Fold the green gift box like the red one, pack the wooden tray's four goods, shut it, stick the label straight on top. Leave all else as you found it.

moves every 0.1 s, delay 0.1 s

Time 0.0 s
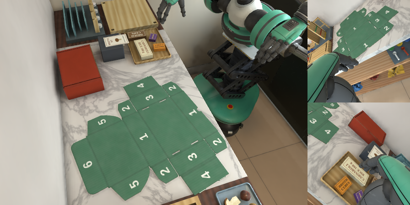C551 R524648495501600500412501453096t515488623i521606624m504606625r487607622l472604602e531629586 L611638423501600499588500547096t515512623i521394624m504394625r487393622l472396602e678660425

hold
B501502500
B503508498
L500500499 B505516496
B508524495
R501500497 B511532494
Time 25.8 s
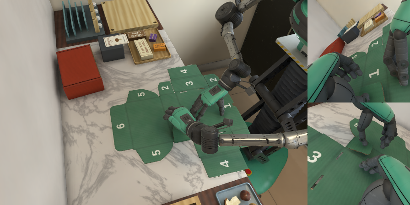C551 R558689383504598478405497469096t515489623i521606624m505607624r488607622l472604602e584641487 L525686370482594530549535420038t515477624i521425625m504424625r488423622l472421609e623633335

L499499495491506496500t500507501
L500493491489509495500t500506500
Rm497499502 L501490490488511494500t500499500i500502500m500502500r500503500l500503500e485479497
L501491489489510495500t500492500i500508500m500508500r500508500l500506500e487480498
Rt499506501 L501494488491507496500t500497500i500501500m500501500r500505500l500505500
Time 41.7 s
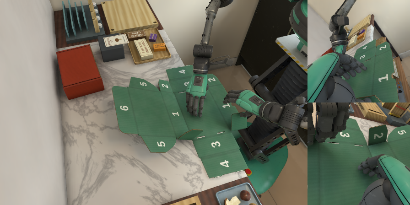C551 R552688397518598489466496406089t515495625i521599625m504599625r488599622l473597606e575623503 L582671377477593530554538425056t515488624i520417625m504417625r488417621l473414609e677617305

Rt499503500 L503500457513493510500t500501500
L501506456513492511500
Rm498505500 L502507451514490512500e536526523
L504508446515489513500e537543537
L505509451513490511500e527545540
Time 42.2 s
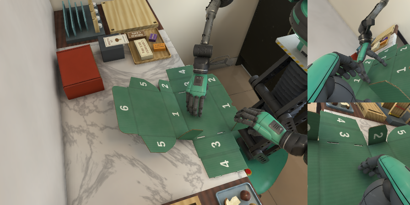C551 R552688397518598489465496406089t515495624i521599625m504599625r488599622l473597606e575623504 L584669355454576546552565445057t515489624i520417625m504417625r488417621l473414609e696624314

L504509464510493508500e514535533
L501506480506496505500e505520519
Rm499504501 Le501507508
L498502498
hold
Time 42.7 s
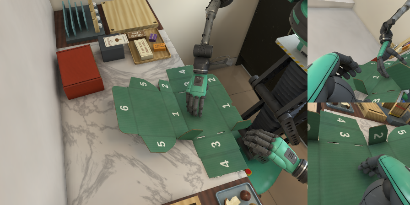C551 R552688397518598489465496406089t515495624i521599625m504599625r488599622l473597606e575623503 L585671343442564551548577458057t515489624i520417625m504417625r488417621l473414609e699633324

hold
Rt498503501
hold
L498502499
Rm499504501
L498501500
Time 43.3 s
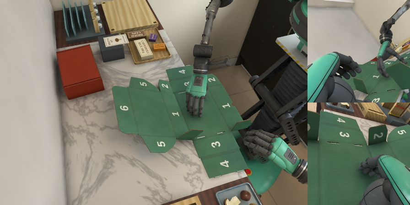C551 R552688397518598489465496406089t515495625i521599625m504599625r488599622l473597606e575623503 L585671343442564550548577458057t515489624i520417625m504417625r488417621l473414609e699633324

Rt498503500
hold
L499507495e499505504
Rt498504500 L501520486e496516512
Rm498503501 L502534482e490525519
L501545484e483525518
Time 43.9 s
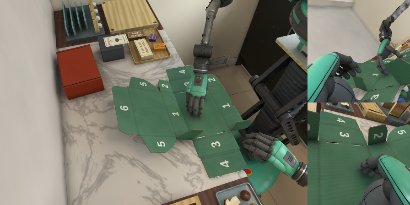C551 R552688397518598489465496406089t515495624i521599625m504599625r488599622l473597606e575623504 L586677339442564550548577458057t515489624i520417625m504417625r488417621l473414609e696640328

L496543490
L489532497
Rt498504501 L483518501
L478506503
L481492504499501499500
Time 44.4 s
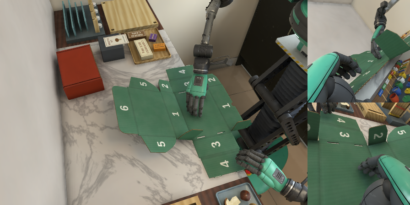C551 R552688397517598489465496406089t515495624i521599625m504599625r488599622l473597606e575623504 L582693336442564551548577458057t515489624i520417625m504417625r488417621l473414609e685647332

L489475502500503499500
Rt498505501m499503501 L496463502499505499500e506486484
L496459507498508499500e504483480
L493459513497510498500e498483479
L491462519496511496500e494483480
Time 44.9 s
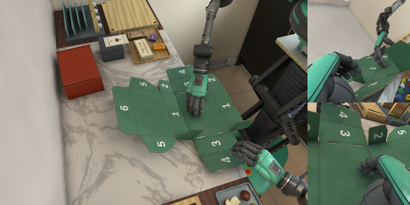C551 R552688397518598489465496406089t515495624i521599625m504599625r488599622l473597606e575623504 L578677340448566554545575452058t516490624i520417625m504417625r488417621l473414609e686641324

Rm499502501 L490464524495511495500t499499500e490483480
L489468529494511495500e486484482
L489473533492510495500t498497500
Rm499502500 L488477537491510495500
L488483540491509495500t499496500
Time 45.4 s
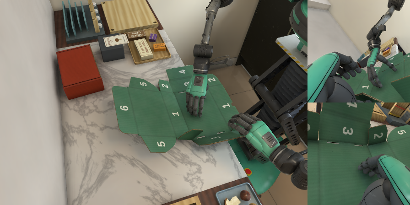C551 R552688397518598489465496406089t515495624i521599625m504599625r488599622l473597606e575623504 L574660355466577554541564435059t515491624i520417625m504417625r488417621l473414609e678633315

L488489541491507495500
L489494541492506496500
L490496537493505497500
Rm499501502 L492497527495503498500t500497500
L495499513
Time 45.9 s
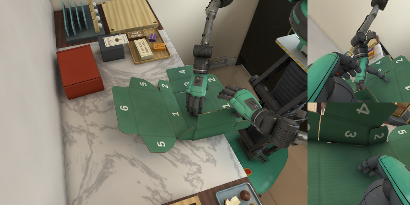C551 R552688397518598490465496406089t515495624i521599625m504599625r488599622l473597606e575623503 L569656375478587545537549421058t514490624i520417625m504417625r488417621l473414609e664633314

L498495499500500499500t501502501i501495500m500495500r500495500l500495500
L500484488500499499500t501510501i501489500m500489500r500489500l500491498
Rt498506501 L501476482499498499500t501517500i500486500m500485500r500487500l500489496
L501475481499498500500t501516499i500490500r500490500l500492497
L500481485499498500500t501511498e504486490
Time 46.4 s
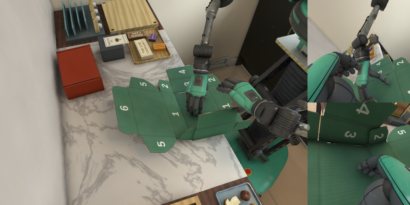C551 R552688397518598489465496406089t515495624i521599625m504599625r488599622l473597606e575623504 L569648372479588542539547421085t515504625i521404626m504404626r488404622l473405607e665628311

L499491492t501503499
L498499497500500499500t500497500
Lt500495501
hold
R501507502t498500501i500504500m499507501r500505500l499505497 L496502501499501499500
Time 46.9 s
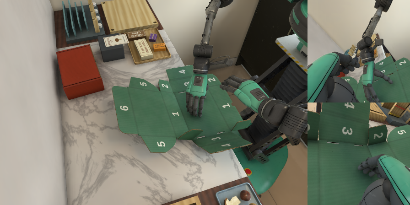C551 R552688397518598489465496406089t515495624i521599625m504599625r488599622l473597606e575623504 L569645369479588542540547421090t516506624i521402626m504401625r488401622l472402606e665626309

R500495503t498499500e498493503 L492505505496503496500
R495485509502503498500t500504500i500495500m500496500r500495500l500497501 L488509509492506492500
R485481519503509497500t501503500i500495500m501492499r500495500l500496502 L485512512489508490500
R478484531504514496500i500496499m501491499r500495500 L485514514487509489500
R474486539505517495500t501502500i500497500r500496500 L484515516486509488500
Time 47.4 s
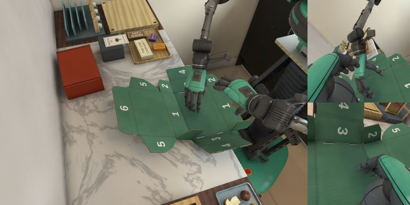C551 R548683403520598491457501410083t515499625i521597626m504597625r488598622l473594607e575618510 L564650372494595532537532413089t516505625i521402626m504401625r488401622l472402606e649627313

R471486543506519495500t501510501i500494501 L484516516486510487500
R470487543506519495500t500499499i500498500m500499500r500499500 L485516514486510488500
R470487542506519496500t500503500i500498500m500498500r500499500 L488522513489507491500
R470487542506519496500t500514500i500492500m500494500e505484515 L490534512494504495500
R468491538505517496500t500499500i500501500m499500500 L493544511498502498500
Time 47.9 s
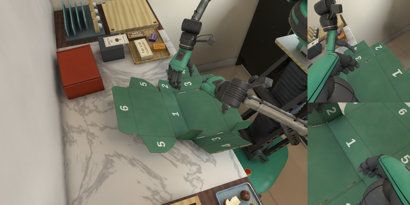C551 R532676426525596493429514431074t515503625i521592626m504593625r488594622l473595607e578610520 L557660378518598509526504404089t516505625i521402626m504401625r488401622l472402606e628627324

R462498528504512497500t500494499m500502500 L496549511
R460505517503507498500 L498550510
R463509507 L497544507
R473509501 L498534505
R488505499 L499523503
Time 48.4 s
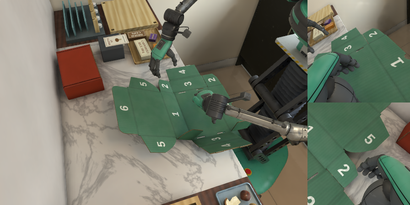C551 R513677436529596494420521444078t515500624i521593626m504593625r488594622l473595607e574611514 L555685383520598508525503403089t516505625i521402626m504401625r488401622l472402606e627634332

L501515501
L501512501
R501500500500501500500 L501511500
Lt499498500
R499501499500500500500 Lt498496500
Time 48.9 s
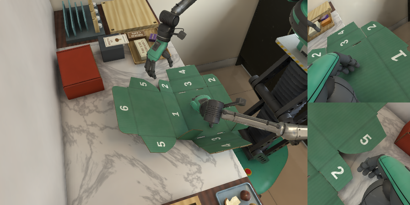C551 R511677436528596494420520444078t515500624i521593626m504593625r488594622l473595607e574611513 L555690384518598507525502403091t516508624i521402626m504402625r488401622l472402606e627635333

hold
Lt498495501
L502510498t497495501
Lt497494501
R497500499 Lt497494501
Lt496493501
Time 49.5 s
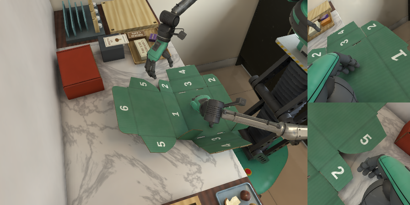C551 R511677436528596494420520444078t515500624i521593626m504593625r488594622l473595607e574611513 L555690384518598507525502403091t516508624i521402626m505401625r488401622l472402606e627635333

Lt496493502
Lt496492502
Lm499500502
R499503499 Lt495492501
R499513496 L502512498t495492501
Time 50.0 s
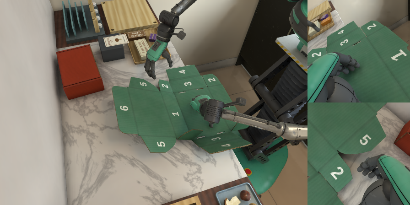C551 R511677436528596494420520444078t515500624i521593626m504593625r488594622l473595607e574611513 L555690384518598507525502403091t516507624i521402626m505401625r488401622l472402606e627635333

R500523493 Lt496494501m499500501
R502523491 L502513499t498493501i500502500m499502500
R505516491 Lt499488502i500505501m499503500
R511504497497499502500 L502513498t499485502i500506501m499504500
R517494503494498505500 Lt499486502m499503500
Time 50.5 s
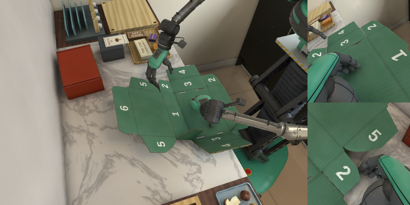C551 R513686432528596493420520444078t515500624i521593626m504593625r488594622l473595607e575615512 L555690384518598507525502403089t517507624i521405626m505402625r488401622l472402606e627635333

R521486504493498504500e514490528 Lt498489502i500501500m499503501
R524482499494499501500 Lt498491502i500498500m499503501
R524482490i501496500 Lt498493501i500497499m499502501
R523484481499500499500i501496500 Lt498493501i500497499
R520488473501502500500i502496500 Lt498491502i500499500
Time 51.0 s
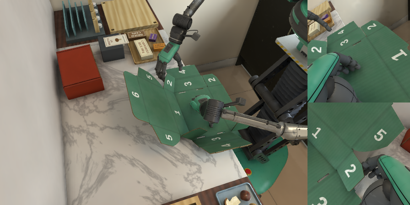C551 R525677431523596485420510441078t515500624i520594625m504593625r488594622l473595607e580611522 L555690384518598507525502403089t517508624i521406626m505402625r488401622l472402606e627635333

R516492469504503502500i502498501 Lt498492501i500499500
R512498466506504503500 Lt498493501i500499500m499501501
R509504464508505504500 Lt498492501
R505510464510506505500 Lt498493501
R502514466510507506500 Lt498494501
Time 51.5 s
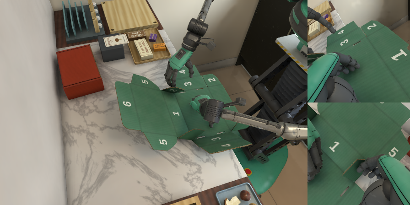C551 R533676415517598492415511449077t515500624i522591626m504593625r488594622l473595607e574616509 L555690384518598507525502403090t517508624i521404626m505402625r488401622l472402606e627635333

R498516473508506505500i500501500e488509465 Lt498495501i500499500m499501501
R496516481506504503500t500503500i500499500m500498500r500498500l500498501 Lm499500501
R495511489504501502500t500506501i499499500r500497500 Lt498496501
R497505494503497501500t500515500i499494500m500496500r500498500
R502489504502489501500t501523499i499490500m500494500
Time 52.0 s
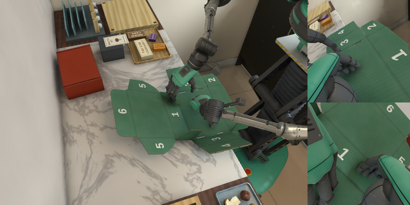C551 R533682405510599503411510456071t515504625i521590626m504592625r488592622l472593608e570619497 L555690384518598507525502403091t517508624i521403626m505402625r488401622l472402606e627635333

R508472513500481501500t500498499i500501499m500498500r500498500l500498501
R510461520499475501500t500495500i500499499m500495500r500495500l500495501 Lt498495501
R510461525499471501500t499493500i500499500m500495500r500492500 Lt498494501m499500501
R505473530495471502500 Li500501500
R500487535490473504500l500498500
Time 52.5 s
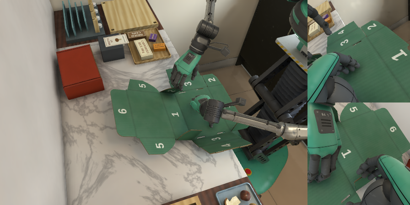C551 R537666414505600505436507424058t515511624i521584625m504584625r488585622l473588609e574609515 L555690384518598507525502403091t517508624i521403626m505402625r488401622l472402606e627635333

R496497537487475505500l500498500
R494501537487477505500 Lt498495501i500499500
R493503535487478504500
R495505534487480504500 Lt498496501
R497506533486482505500
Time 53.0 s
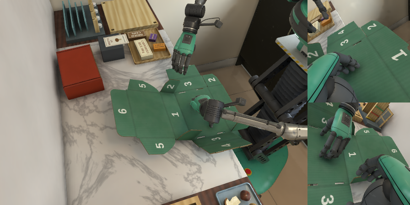C551 R535665433498598482475483405057t515511624i520583626m504583625r488583622l473586609e588604532 L555690384518598507525502403091t517508624i521403626m505402625r488401622l472402606e627635333

R503507532482488505500 Lt498495501
R508509531477495504500 Lt498493501i500501500m499501500
R508510526479500503500 Lt498491501i500502500
R506508517484501502500
R506507510488500502500e513511504 Lt498492501m499501501
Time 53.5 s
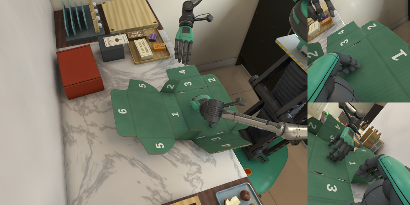C551 R538668448494586450489449414057t515511624i520583626m504583625r488583622l473586609e599605540 L555691384518598506525502403090t517508624i521404626m505402624r488401622l472402606e627635333

R506507508489499502500e516521502 Lt498493501i500499500
R507508509489499501500e519526500 Lt498494501m499501501
R509509510490501501500e523525500 Lt498495501i500498500
R515512510491505501500e530522502 Lt498496501m499501501
R520515509493509501500e537521503
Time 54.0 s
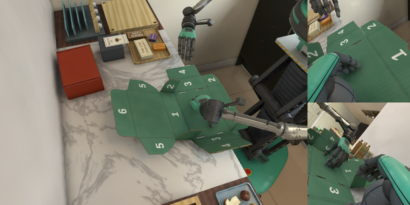C551 R542672453490574433490433427057t515511624i520583626m504583625r488583622l473586609e611617541 L555691384518598507525502403091t517508624i521403626m505402624r488401622l472402606e627635333

R522516509494510501500e541520502 Lm499500501
R523517508494510501500e542520498
R523517507493509501500e544522493
R517512504495507501500e534516493 Lt498496501
R507506501e516507496
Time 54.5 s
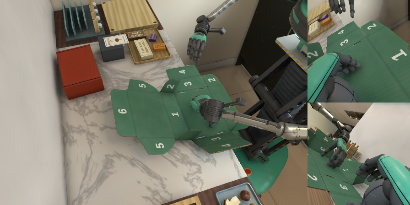C551 R554679458476565428480424438057t515511624i520583626m504583625r488583622l473586609e632627540 L555691384518598507525502403091t517508624i521402626m505402625r488401622l472402606e627635333

R500502499
hold
hold
hold
R497516501e502514491
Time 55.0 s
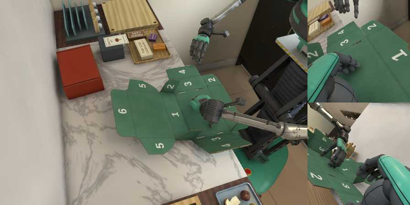C551 R555680458475564428479423439057t515511624i520583626m504583625r488583622l473586609e633627539 L555691384518598507525502403091t517508624i521402626m505402625r488401622l472402606e627635333

R495531502e503528480
R491530497e499530477
R486520491e494524479
R483509487e492518483
R483498486501499500500e493513487
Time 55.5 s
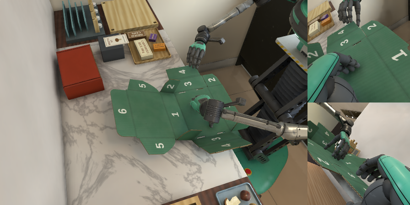C551 R551692456475564427479423439057t515511624i520583626m504583625r488583622l473586609e632641529 L555691384518598507525502403091t517508624i521402626m505402625r488401622l472402606e627635333

R489481491501498500500e499505495
R495466495501496499500e503496504
R499459493502493499500
R500459487503491499500
R500461481504490499500
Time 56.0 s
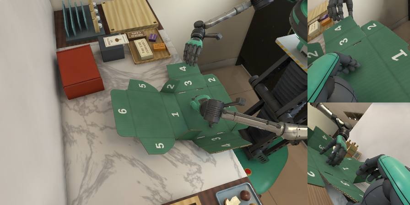C551 R548677451482566427484425436057t515510624i520583626m504583625r488583622l473586609e629638531 L555691384518598507525502403091t517508624i521402626m505402625r488401622l472402606e627635333

R501464475506490499500
R503467471508490499500e471477513
R505471467509490499500t500502500e466476510
R506476463510490499500t500503500
R506481461511491499500
